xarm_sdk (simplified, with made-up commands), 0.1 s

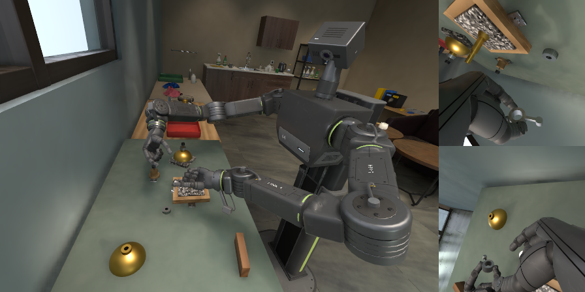R 619 1 168, -48 84 -25, 74 24 -63, 27, tips 13 12 105, 13 67 105, 5 37 62, -8 34 56, -18 33 50. L 582 82 123, 100 -5 5, 2 87 50, 9, tips 14 -24 104, 14 -54 105, 6 -38 53, -9 -35 47, -18 -35 43. Base. Camera 645 559 512, -32 -83 -46, -95 30 11
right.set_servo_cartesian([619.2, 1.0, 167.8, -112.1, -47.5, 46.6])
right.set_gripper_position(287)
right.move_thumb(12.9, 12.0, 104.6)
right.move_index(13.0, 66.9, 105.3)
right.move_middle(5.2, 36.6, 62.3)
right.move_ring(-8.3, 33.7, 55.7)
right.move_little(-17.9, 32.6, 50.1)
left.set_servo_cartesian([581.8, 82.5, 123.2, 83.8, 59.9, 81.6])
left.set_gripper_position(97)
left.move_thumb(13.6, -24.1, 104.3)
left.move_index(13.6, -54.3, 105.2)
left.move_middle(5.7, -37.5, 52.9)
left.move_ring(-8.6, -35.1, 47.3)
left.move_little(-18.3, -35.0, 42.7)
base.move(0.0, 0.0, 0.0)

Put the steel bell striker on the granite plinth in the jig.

right.set_servo_cartesian([610.8, 38.7, 150.3, -107.7, -40.8, 46.5])
right.set_gripper_position(289)
right.move_thumb(12.7, 12.6, 104.5)
right.move_index(13.0, 67.1, 105.3)
right.move_middle(4.4, 36.6, 62.4)
right.move_ring(-8.3, 33.6, 55.6)
right.move_little(-17.5, 32.6, 49.4)
left.set_servo_cartesian([578.2, 87.7, 125.6, 76.8, 52.8, 71.2])
left.set_gripper_position(0)
left.move_thumb(14.8, -35.1, 101.3)
left.move_index(14.8, -44.1, 102.1)
left.move_middle(5.7, -37.5, 52.8)
left.move_ring(-8.7, -35.3, 47.2)
left.move_little(-18.0, -35.0, 42.6)
base.move(0.1, 0.0, 0.0)
